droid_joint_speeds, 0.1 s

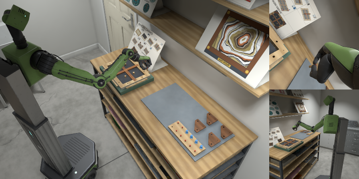R joints 38 29 74 -70 -2, 646 -484 202, 0 -42 -91, 96 -25 11, 0, tips 18 35 107, 19 54 109, 7 44 68, -10 41 60. Torso joints 819. Base. Camera -463 -1242 1294, 56 45 -70, 59 -81 -6

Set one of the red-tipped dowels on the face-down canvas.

[0.04, 0.00, -0.01, -0.03, -0.02, 1.00, 0.000, 0.000, 0.000, 0.000, 0.000, 0.000, 0.000, 0.000, 0.000, 0.000, 0.000, 0.000, -0.080, 0.000, 0.000, 0.00]
